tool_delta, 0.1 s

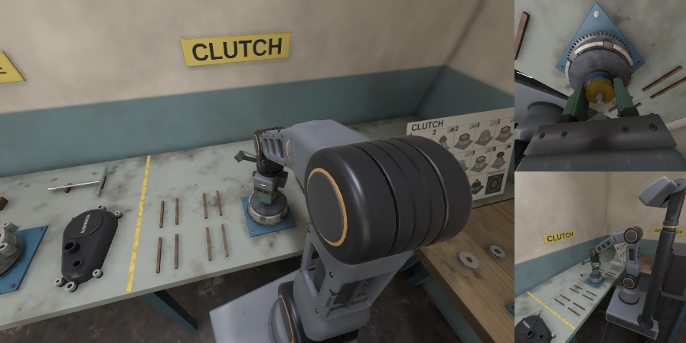R 34 505 405, 1 100 1, 40 -1 92, 42. Base. Head -23 46. Camera 611, 0 72 70, 100 0 0

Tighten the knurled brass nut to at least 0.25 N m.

R500500499499500502516 B500500500
